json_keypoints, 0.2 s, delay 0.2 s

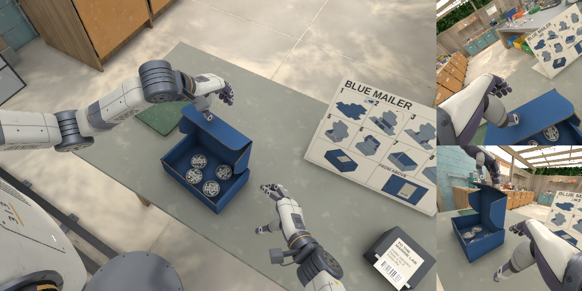R 491 -228 903, -5 64 -77, 81 48 34, 96, tips 15 -12 123, 21 104 125, 4 106 125, -13 106 122, -28 105 102. L 583 9 1050, 15 -20 -97, -99 0 -16, 52, tips 15 -13 124, 21 -80 125, 4 -80 125, -12 -81 121, -27 -83 109. Base. Camera 227 -311 1656, 38 35 -86, 67 -74 -1
{"right": {"points": [496.5, -304.5, 995.7, 443.6, -255.8, 883.6, 537.5, -200.4, 923.2], "thumb": [14.7, -12.4, 122.9], "index": [21.3, 104.2, 124.7], "middle": [4.1, 106.3, 125.4], "ring": [-12.6, 106.5, 121.6], "little": [-28.1, 104.6, 102.0]}, "left": {"points": [564.4, 32.6, 1166.7, 547.1, 8.9, 1044.8, 618.6, 9.1, 1056.1], "thumb": [14.9, -12.9, 124.2], "index": [21.2, -80.1, 125.2], "middle": [4.2, -80.5, 124.9], "ring": [-12.3, -81.0, 121.3], "little": [-27.3, -82.8, 108.7]}, "base": [0.0, 0.0, 0.000]}

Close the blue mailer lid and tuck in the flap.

{"right": {"points": [496.5, -304.8, 995.8, 443.6, -256.0, 883.6, 537.5, -200.7, 923.3], "thumb": [14.7, -12.5, 123.1], "index": [21.3, 106.2, 124.6], "middle": [4.2, 106.8, 125.3], "ring": [-12.5, 106.7, 121.6], "little": [-28.3, 105.0, 101.8]}, "left": {"points": [535.4, 40.5, 1135.9, 499.7, 16.2, 1018.3, 571.5, 16.7, 1018.3], "thumb": [14.6, -13.6, 123.9], "index": [21.2, -80.3, 125.2], "middle": [4.2, -80.4, 124.9], "ring": [-12.2, -81.4, 121.3], "little": [-27.4, -83.1, 108.7]}}
